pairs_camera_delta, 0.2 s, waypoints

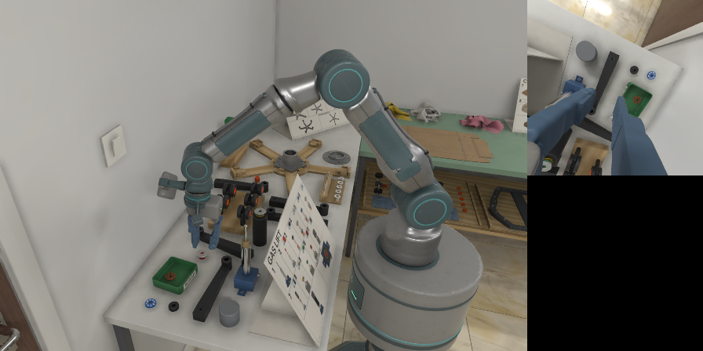R -177 179 1060, -8 85 52, -98 -16 10, 32. Base. Camera 908, 1 -86 -52

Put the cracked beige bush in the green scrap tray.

position x=+78 y=-67 z=+2 rotation rx=+0.2 ry=+1.0 rz=-1.6 | base forward=+0 left=-1 turn_left=+0.0
